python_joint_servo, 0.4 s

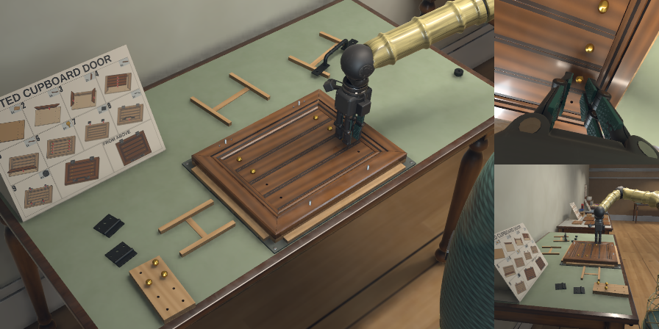R joints 137 78 29 126 -92 -73 -109, 535 -438 64, 0 1 -100, -46 -89 -1, 25. Torso joints 608. Base. Camera 200 982 1361, 29 -65 -70, -91 -41 1
arm.servo_j([2.390, 1.369, 0.501, 2.205, -1.602, -1.271, -1.902])
arm.gripper.move(0.025)
torso.move(0.608)
base.move(0.000, 0.000, 0.000)

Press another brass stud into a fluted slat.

arm.servo_j([2.312, 1.142, 0.592, 2.210, -1.498, -1.173, -1.753])
arm.gripper.move(0.028)
torso.move(0.607)
base.move(0.000, 0.000, 0.001)
